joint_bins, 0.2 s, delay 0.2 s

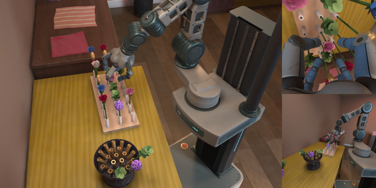R joints 101 -94 -9 137 23 32 39, 329 -311 991, 26 -36 -90, 43 -79 44, 59, tips 0 -39 158, 40 0 157, 0 39 157, -39 0 158. Torso joints 592. Base. Camera 771 571 1847, -39 -58 -71, -83 56 0

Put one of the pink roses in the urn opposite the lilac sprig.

127 131 133 128 126 122 128 40 128 130 128 122 128 128 128 123 128 130 128 128 128 128 128 128
